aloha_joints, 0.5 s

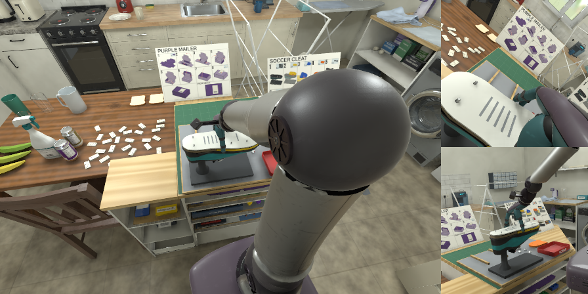R joints -2 7 -9 121 3 14 -2, 497 -28 217, 2 0 -100, 99 -11 2, 96, tips 15 -9 124, 24 104 125, 7 103 126, -10 42 56, -22 42 51. Torso joints 752. Base. Camera 16 129 754, 62 -20 -76, -31 -95 0
[-0.042, 0.116, -0.149, 2.110, 0.059, 0.247, -0.041, 1.00, 0.015, -0.009, 0.124, 0.024, 0.104, 0.125, 0.007, 0.103, 0.126, -0.010, 0.042, 0.056, -0.022, 0.042, 0.051, 0.752, 0.000, 0.000, 0.000]

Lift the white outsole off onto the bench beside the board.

[-0.059, 0.084, -0.164, 2.063, 0.015, 0.347, 0.000, 1.00, 0.015, -0.013, 0.123, 0.024, 0.107, 0.124, 0.007, 0.107, 0.126, -0.010, 0.040, 0.062, -0.021, 0.040, 0.059, 0.752, 0.000, 0.000, 0.000]
